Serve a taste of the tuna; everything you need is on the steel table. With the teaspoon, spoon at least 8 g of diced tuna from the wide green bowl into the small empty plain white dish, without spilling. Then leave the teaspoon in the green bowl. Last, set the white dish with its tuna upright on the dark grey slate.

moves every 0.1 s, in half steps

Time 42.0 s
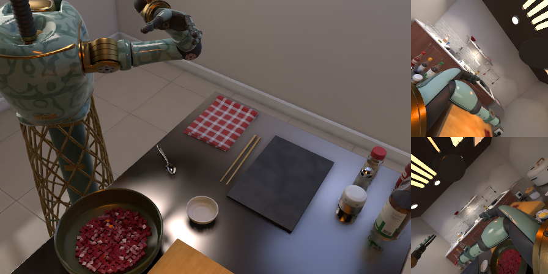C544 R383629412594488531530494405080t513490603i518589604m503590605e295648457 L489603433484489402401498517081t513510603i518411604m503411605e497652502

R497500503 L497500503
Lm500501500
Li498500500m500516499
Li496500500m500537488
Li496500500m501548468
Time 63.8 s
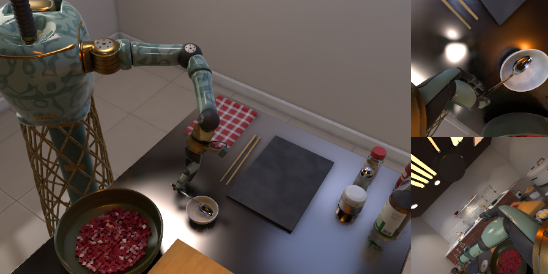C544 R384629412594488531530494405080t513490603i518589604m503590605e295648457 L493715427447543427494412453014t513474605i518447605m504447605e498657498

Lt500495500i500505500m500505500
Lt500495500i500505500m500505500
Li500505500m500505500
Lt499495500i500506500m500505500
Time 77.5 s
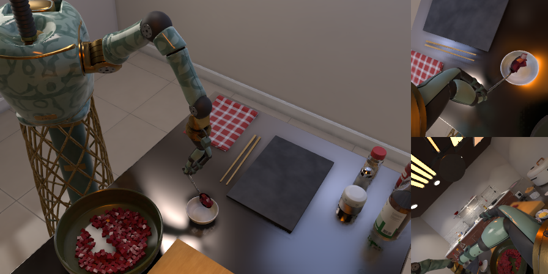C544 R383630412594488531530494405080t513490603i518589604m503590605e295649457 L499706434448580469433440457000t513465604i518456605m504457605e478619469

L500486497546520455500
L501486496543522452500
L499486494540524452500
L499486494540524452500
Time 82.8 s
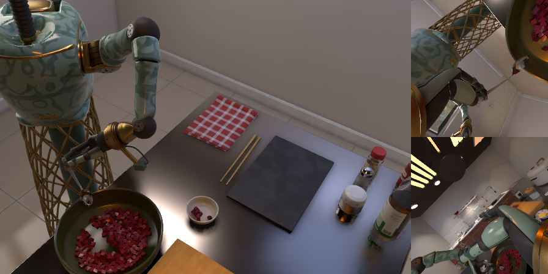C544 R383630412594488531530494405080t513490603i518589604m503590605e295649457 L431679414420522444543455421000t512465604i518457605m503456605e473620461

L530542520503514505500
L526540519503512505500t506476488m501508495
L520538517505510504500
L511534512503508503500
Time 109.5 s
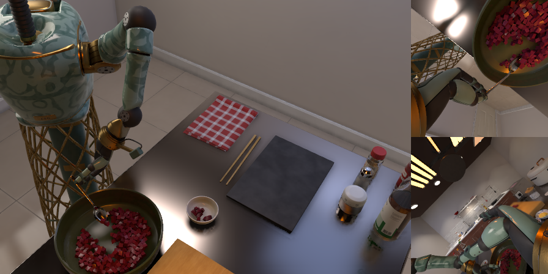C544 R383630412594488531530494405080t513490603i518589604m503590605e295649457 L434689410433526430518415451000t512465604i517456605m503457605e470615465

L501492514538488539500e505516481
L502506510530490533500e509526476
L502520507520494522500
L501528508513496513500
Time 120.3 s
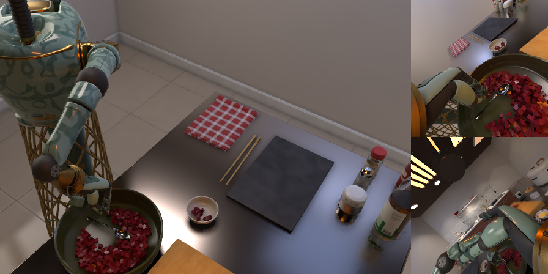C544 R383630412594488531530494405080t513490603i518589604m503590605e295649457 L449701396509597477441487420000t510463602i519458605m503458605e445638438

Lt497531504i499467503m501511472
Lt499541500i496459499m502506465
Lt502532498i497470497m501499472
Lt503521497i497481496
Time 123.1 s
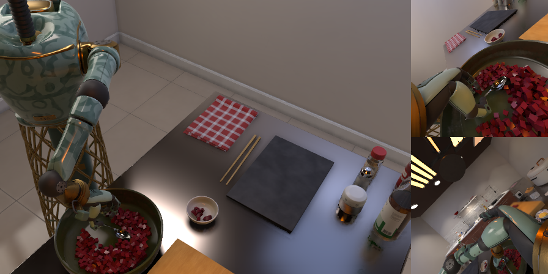C544 R383630412594488531530494405080t513490603i518589604m503590605e295649457 L450713396509597477441487420012t514478590i515444591m505464562e445645436

L501504506
hold
hold
hold
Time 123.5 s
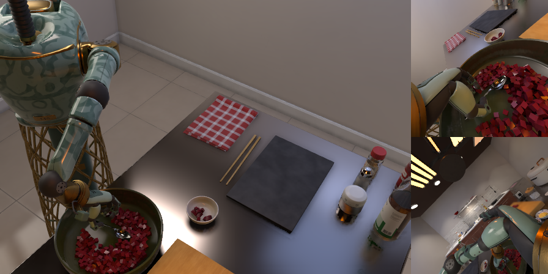C544 R383630412594488531530494405080t513490603i518589604m503590605e295649457 L450713396509597477441487420012t514478591i515443592m505463562e444645436

hold
hold
L502498507
hold
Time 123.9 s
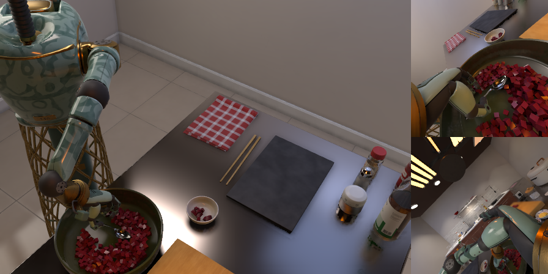C544 R383630412594488531530494405080t513490603i518589604m503590605e295649457 L450713397509597477441487420012t514478591i515443592m505463562e445645436

L503500505
hold
hold
hold
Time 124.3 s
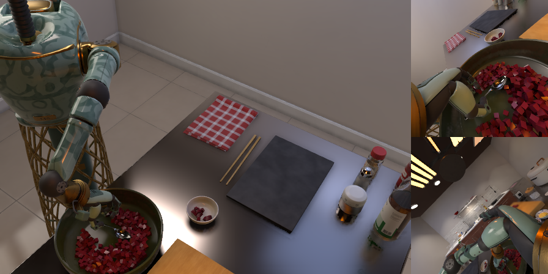C544 R383630412594488531530494405080t513490603i518589604m503590605e295649457 L450713397509597477441487420012t514478591i515443592m505463562e445645436

hold
hold
hold
hold
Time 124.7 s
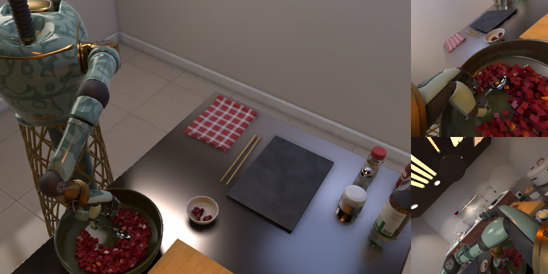C544 R383630412594488531530494405080t513490603i518589604m503590605e295649457 L450713397509597477441487420012t514478591i515443592m505463562e445645436

L502506507
L502512507
L503516505
L503520505
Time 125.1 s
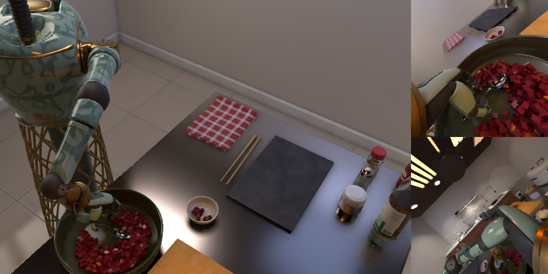C544 R383630412594488531530494405080t513490603i518589604m503590605e295649457 L450716397509597477441487420012t514478591i515443592m505463562e445647436

L503520505
L502518507
L502516507
L502516504
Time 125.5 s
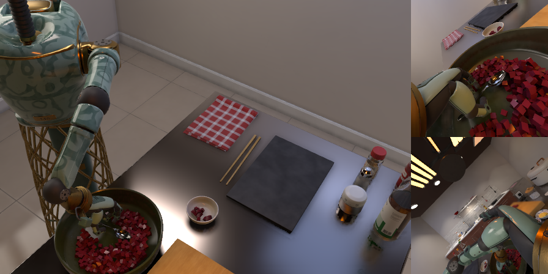C544 R383630412594488531530494405080t513490603i518589604m503590605e295649457 L450720397509597477441487420012t514478591i515443592m505463562e445649436

L502514504
L503512505
Li499500499
hold
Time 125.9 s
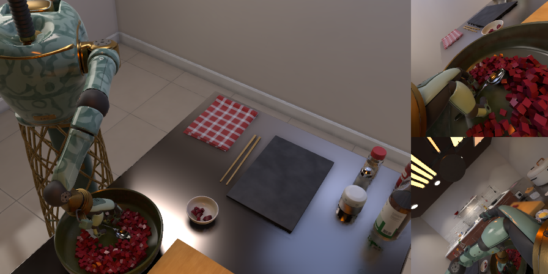C544 R383629412594488531530494405080t513490603i518589604m503590605e295648457 L450722397509597477441487420012t514478591i514444591m505463562e444651435

L502504504
hold
hold
Li499498501
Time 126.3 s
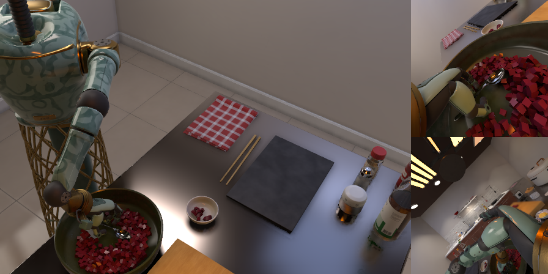C544 R383630412594488531530494405080t513490603i518589604m503590605e295648456 L450722397509597477441487420011t514478591i515444590m505463562e444652435

hold
Li499498502
hold
hold
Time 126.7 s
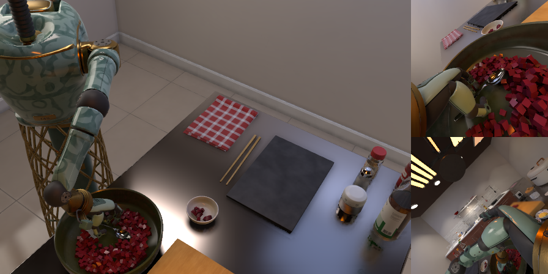C544 R383630412594488531530494405080t513490603i518589604m503590605e295648456 L450722397509597477441487420011t514478591i514444591m505463562e444652435

Lm499500500
hold
hold
Lt500495500i500504501
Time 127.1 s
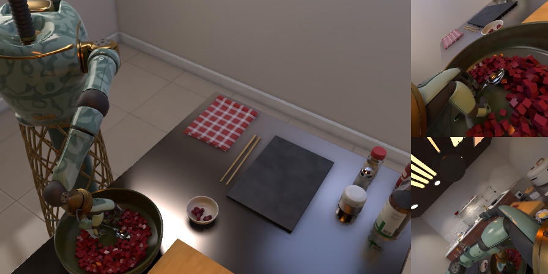C544 R383629412594488531530494405080t513490603i518589604m503590605e295648457 L450722397509597477441487420011t514478591i514444591m504463562e444652435

Lm501500500
Li501505500
Li501505500
Li501505500
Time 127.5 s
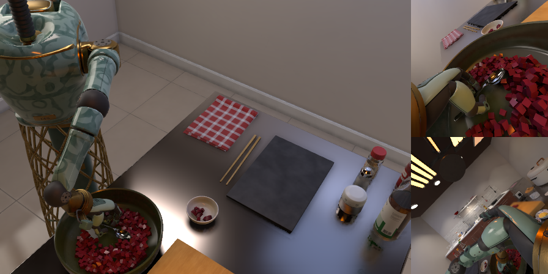C544 R383630412594488531530494405080t513490603i518589604m503590605e295648456 L450722397509597477441487420003t514473591i516451591m505463562e444652435

Lt500499500i500504501
Lt500498500i500504501
Lt500496499i500504500
Lt501495499i501505499
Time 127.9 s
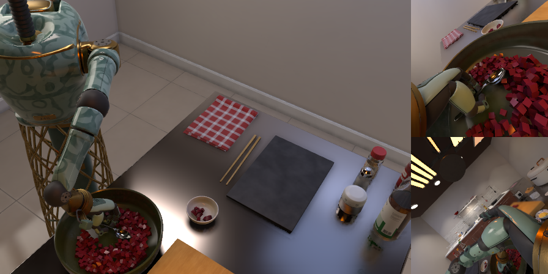C544 R383629412594488531530494405080t513490603i518589604m503590605e295648457 L450722397509597477441487420000t514471591i516455592m506463562e444652435

Lt501495500i501505499
Lt501496500i501504499
Lt500496500i500503499
Lt500495500
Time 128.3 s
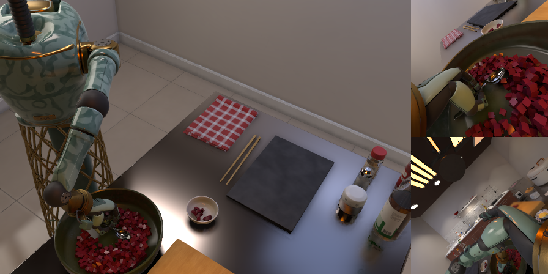C544 R383630412594488531530494405080t513490603i518589604m503590605e295648457 L450722397509597477441487420000t514467591i516459592m506463562e444652435

Lt500495499
Lt500494499
Lt501494498
Lt501493498
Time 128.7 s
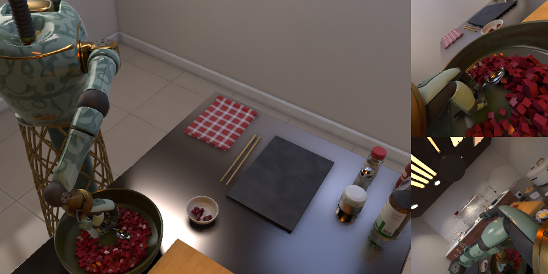C544 R383630412594488531530494405080t513490603i518589604m503590605e295648457 L450722397509597477441487420000t514466592i516457592m506463562e444652435

Lt501497498i501502498
Lt501495497i501504497m500500499
Lt501494496i501505496m500500497
hold
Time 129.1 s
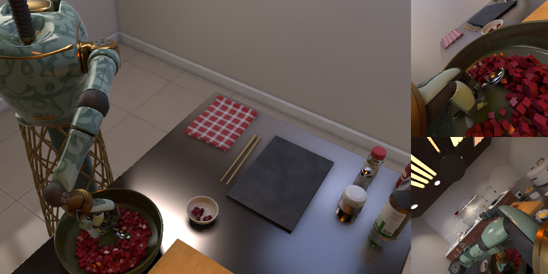C544 R383629412594488531530494405080t513490603i518589604m503590605e295648457 L450722397509597477441487420000t514465591i516457592m506463561e444652435

Lm500500497
Lt501495497m500500497
hold
Lm500500497
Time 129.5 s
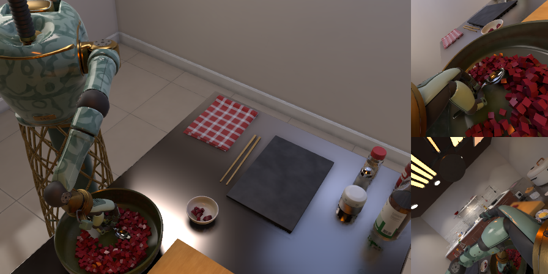C544 R383630412594488531530494405080t513490603i518589604m503590605e295648457 L450722397509597477441487420000t514465591i516457592m506463557e444652435

hold
Lm500500498
Lm500499498
hold
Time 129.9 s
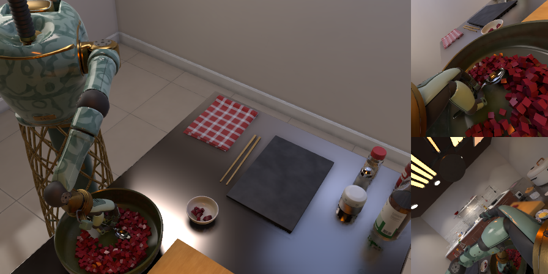C544 R383630412594488531530494405080t513490603i518589604m503590605e295648457 L450722397509597477441487420000t514465591i516457592m506463555e444652435

hold
hold
hold
hold
